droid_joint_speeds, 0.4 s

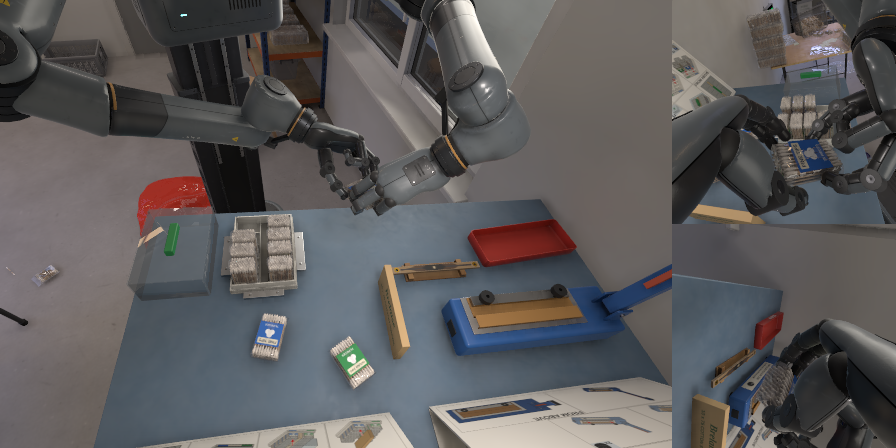R joints 67 44 -98 114 -15 -44 30, 530 80 172, 84 -1 -54, 0 100 -1, 43, tips 17 16 123, 26 76 124, 6 76 124, -13 42 57. L joints 71 40 -64 64 124 -83 -49, 581 82 195, -40 -1 -92, -1 100 -1, 57, tips 17 -10 124, 27 -84 125, 6 -84 125, -13 -40 67. Torso joints 774. Camera 868 -224 617, -49 39 -78, 53 84 8

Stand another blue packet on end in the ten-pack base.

[0.00, 0.00, 0.00, 0.00, 0.00, 0.00, 0.00, 0.70, 0.000, 0.000, 0.000, 0.000, 0.000, 0.000, 0.000, 0.000, 0.000, 0.000, 0.000, 0.000, -0.01, 0.00, 0.00, 0.02, 0.00, 0.01, 0.00, 0.44, 0.000, -0.006, 0.000, 0.000, 0.007, 0.000, 0.000, 0.008, 0.000, 0.000, 0.000, 0.000, 0.000]
